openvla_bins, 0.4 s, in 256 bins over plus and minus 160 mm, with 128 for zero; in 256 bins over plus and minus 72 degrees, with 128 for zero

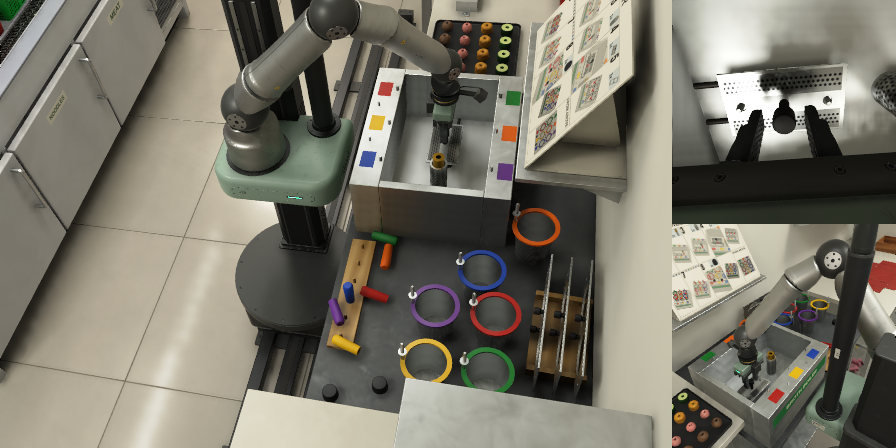R 280 -237 1888, 11 59 80, -22 80 -56, 40. Base. Camera 1501, -11 -59 -80

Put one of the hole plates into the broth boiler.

124 97 66 127 131 126 92 128 128 128
